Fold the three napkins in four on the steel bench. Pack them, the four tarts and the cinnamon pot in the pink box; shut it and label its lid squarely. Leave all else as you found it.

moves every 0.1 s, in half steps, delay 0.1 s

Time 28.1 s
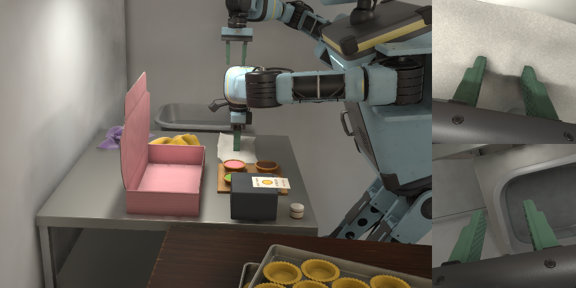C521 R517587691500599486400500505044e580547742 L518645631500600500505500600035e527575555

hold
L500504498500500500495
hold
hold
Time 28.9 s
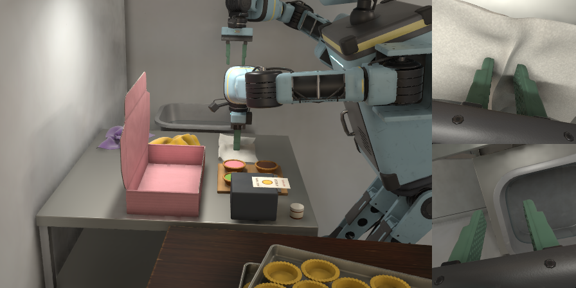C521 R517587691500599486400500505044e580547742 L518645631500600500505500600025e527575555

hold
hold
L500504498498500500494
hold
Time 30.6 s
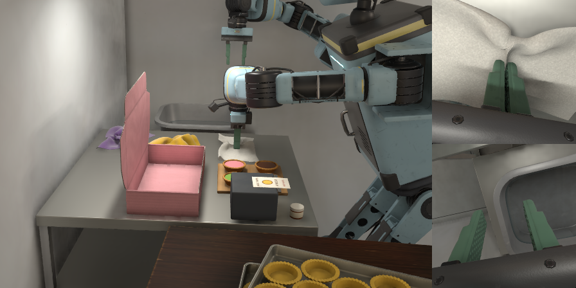C521 R517588691500599486400500505044e580547742 L518644631500600499505501600002e527575555

L502470500
L504466501
L502466498
L502464498
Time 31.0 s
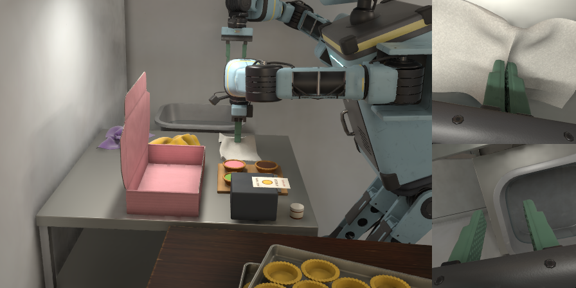C521 R517587691500599486400500505044e580547742 L518638631500600499505501600002e527571555

L504464501
L508460502
L511460498
L515456497
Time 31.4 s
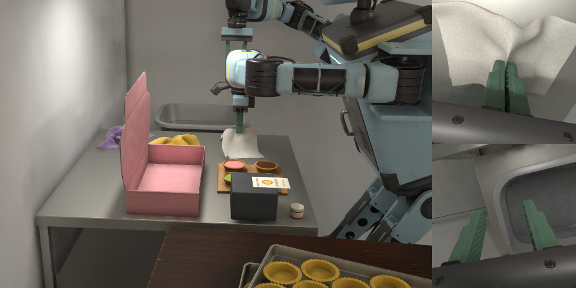C521 R517587691500599486400500505044e580547742 L519630631500600499505501600002e527567554

L521454498
L523456499e501468496
L525458499
L527464498
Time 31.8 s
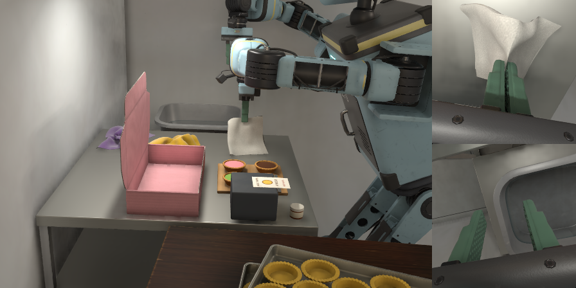C521 R517587691499599486400500505044e580547742 L524620630500600499505501600002e527562553

L527470498500500500500
L527476498
L529480498
L531482499
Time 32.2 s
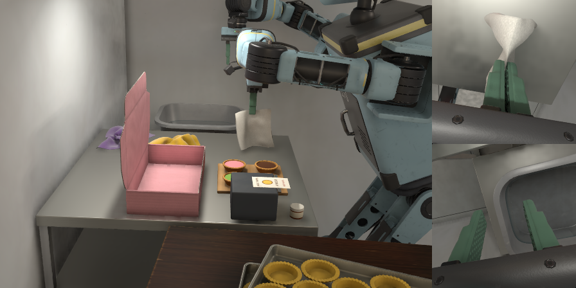C521 R517587691500599486400500505044e580547742 L530614630500600499505501600002e527557552

L533484499
L533486497
L533488497
L531490499
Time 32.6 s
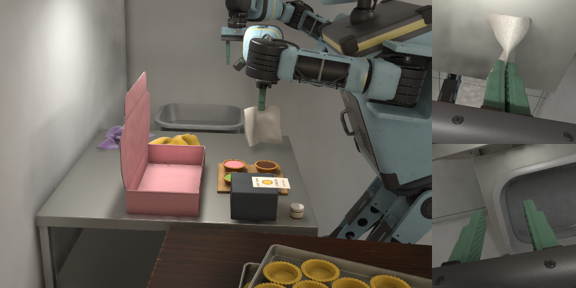C521 R517587691500599486400500505044e580547742 L538610629500600499505501600002e527555552

L529492500
L521494498
L515496499
L508498500
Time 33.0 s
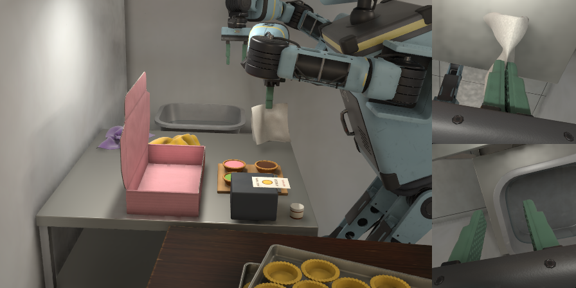C521 R517587691500599486400500505044e580547742 L542609629500600499505501600002e527554553

hold
hold
hold
hold
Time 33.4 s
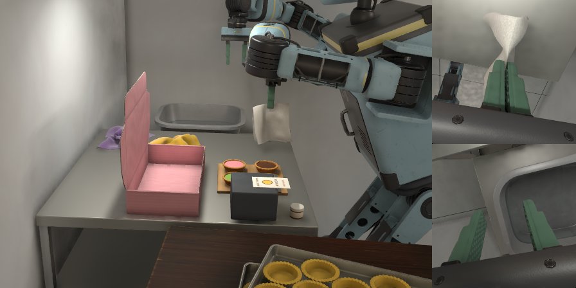C521 R517587691500599486400500505044e580547742 L543609629500600499505501600002e527554553

hold
hold
hold
L500504510
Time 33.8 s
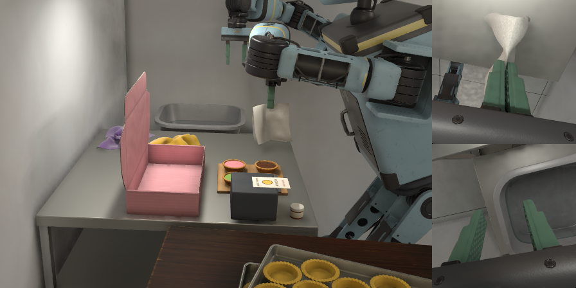C521 R517587691500599486400500505044e580547742 L543609629500600499505501600002e527554553

L500508520
L500510527
L502512529
L502514529
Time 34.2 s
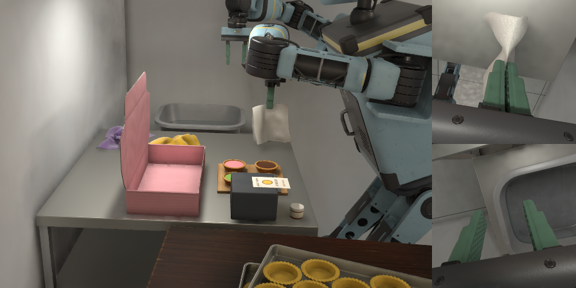C521 R517587691500599486400500505044e580547742 L543611633500600499505501600002e528555556

L500516527e505504526
L500516520e504502519
L499514512
L500514500504500501500
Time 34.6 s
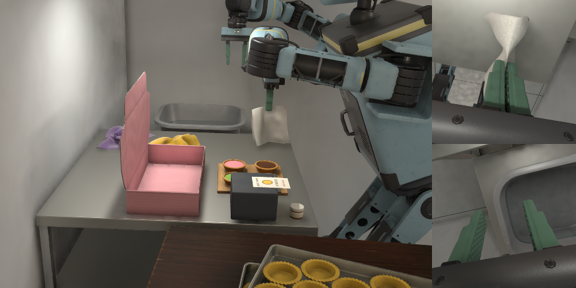C521 R517587691500599486400500505044e580547742 L543614638500600499505501600002e529556562

R500500500 L500514492
L500514482506500499500
L499514475508500500500
L501516469511500498500
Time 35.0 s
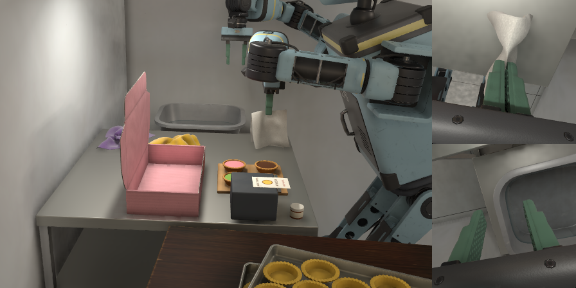C521 R517587691500599486400500505044e580547742 L543617635500600504505496600002e527559557

L499516467513500499500
L499516467513498499500
L499516469510500500500
L499518469508500500500
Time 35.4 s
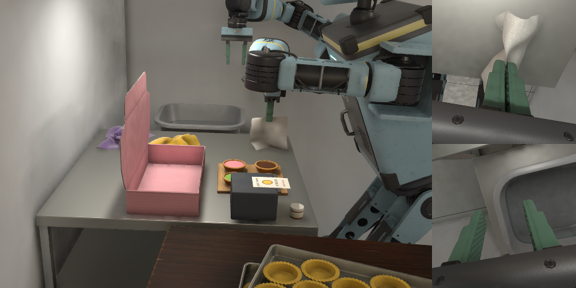C521 R517587691500599486400500505044e580547742 L543620629501599512504488599002e526562548

L498518471508500500500
L500520471510500500500
L500522471511500498500
L499522469511500498500e505514448
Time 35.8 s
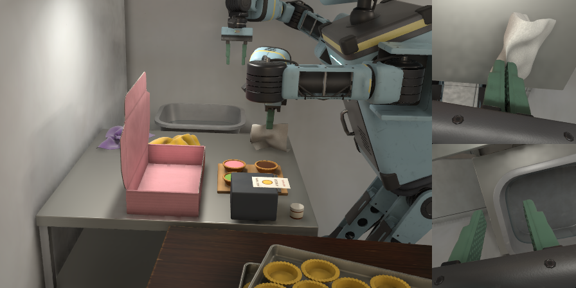C521 R517587691499599486400500505044e580547742 L543625622501598519505481598002e526566537

L499522469510500500500
L499524469510500500500
L499524469508500500500
L499524469508500500500
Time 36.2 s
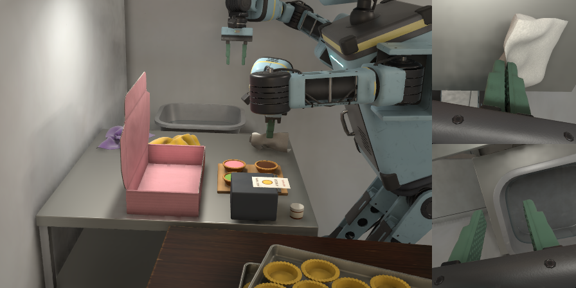C521 R517587691499599486400500505044e580547742 L542630616501596526504474596002e527570526

L499524469510500500500
L498524471510500500500
L500524471509500498500
L500522473508500500500
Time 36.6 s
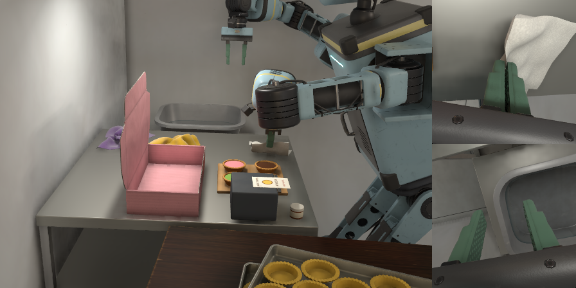C521 R517587691499599486400500505044e580547742 L542635609501594533505467594002e531575515

L499522475508500500500
L499520477506500499500
L499518477506500499500
L500514482506500499500
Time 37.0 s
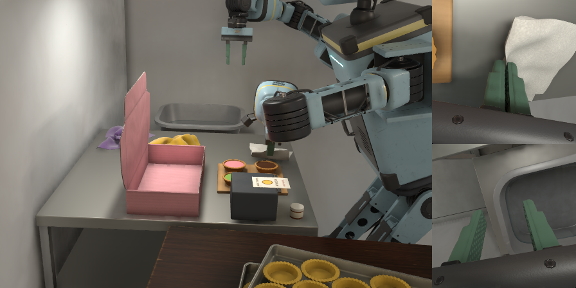C521 R517587691499599486400500505044e580547742 L542640603502592539504461592002e536580505

L499512485506500499500
L498510489
L500508492
L501504496
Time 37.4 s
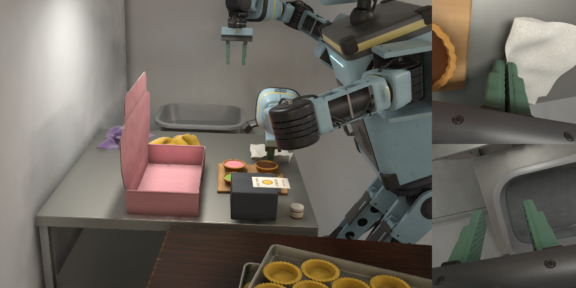C521 R517587691500599486400500505044e580547742 L541642601502591541504458591002e538581501

hold
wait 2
L500500500502500500500
L500500500502500500510
hold
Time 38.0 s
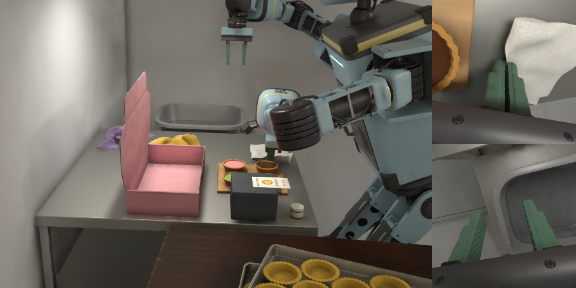C521 R517587691500599486400500505044e580547742 L541642601502591542504458591002e539582500

hold
hold
L500500500500500500512
hold
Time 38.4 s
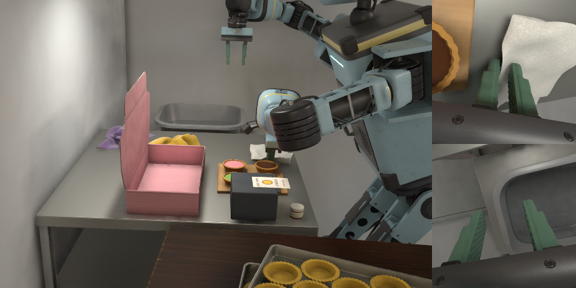C521 R517587691500599486400500505044e580547742 L541642601502591542504458591024e539582500

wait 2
L500498498
L499494496498500500500
L499486494498500500503
L500478490498500500500e499478494
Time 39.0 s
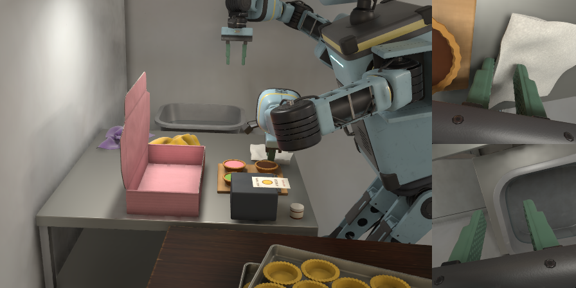C521 R517587691500599486400500505044e580547742 L541642600502591542504458591024e539581500

L499472487496500501500
L499470485
L501470488496500501503
L500472490494500499500
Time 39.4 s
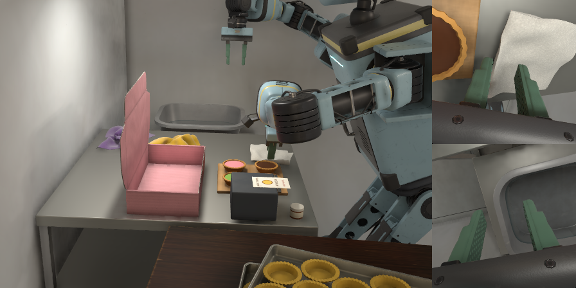C521 R517587691500599486400500505044e580547742 L541636598502592540504460592027e539576499

L499474496496502499500
L498478500498506502500
L500478500497510503500
L500478500495514503500
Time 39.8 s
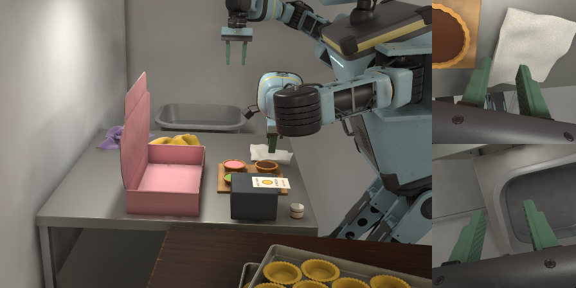C521 R517587691500599486400500505044e580547742 L541630596502593537506463593030e538572498

L498478500495518503500
L498478502495520503500
L498478502495524503500
L496478501495526505500e493474515
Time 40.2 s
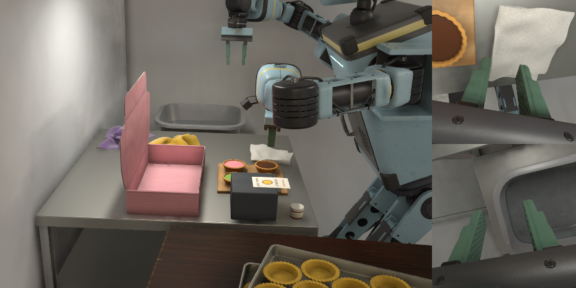C521 R517587691500599486400500505044e580547742 L541626596504594534519466592030e537569500

L496478501493528505500
L496476501492532507500
L496478501492532507503
L494478501492532507500
